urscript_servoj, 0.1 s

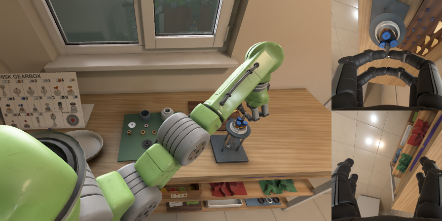R joints 30 1 97 20 109 160 29, 473 -426 185, 0 0 -100, 64 77 0, 126, tips 18 -74 147, 18 74 147, -18 74 147, -18 -74 147. L joints -22 36 70 11 53 -130 -63, 627 -52 252, 19 -18 -97, 69 72 0, 3, tips 19 10 130, 18 -9 130, -18 -6 129, -18 6 129. Torso joints 695. Base. Head 28 46. Camera 106 36 703, 61 33 -72, 47 -88 0
servoj([0.5277, 0.0096, 1.6908, 0.3476, 1.9042, 2.7996, 0.5008]) # right
rq_move(0) # right
set_thumb([0.018, -0.074, 0.147]) # right
set_index([0.018, 0.074, 0.147]) # right
set_middle([-0.018, 0.074, 0.147]) # right
set_ring([-0.018, -0.074, 0.147]) # right
servoj([-0.3865, 0.6277, 1.2284, 0.1983, 0.9215, -2.2717, -1.0930]) # left
rq_move(250) # left
set_thumb([0.019, 0.010, 0.130]) # left
set_index([0.018, -0.009, 0.130]) # left
set_middle([-0.018, -0.006, 0.129]) # left
set_ring([-0.018, 0.006, 0.129]) # left
set_torso([0.695])
set_base([0.000, 0.000, 0.0000])
set_head([0.4887, 0.7986])

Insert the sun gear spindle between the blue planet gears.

servoj([-0.3879, 0.6228, 1.2248, 0.2031, 0.9169, -2.2655, -1.0962]) # left
rq_move(255) # left
set_thumb([0.019, 0.005, 0.128]) # left
set_index([0.018, -0.001, 0.126]) # left
set_middle([-0.018, -0.001, 0.126]) # left
set_ring([-0.018, -0.001, 0.126]) # left
set_base([0.000, 0.000, -0.0001])
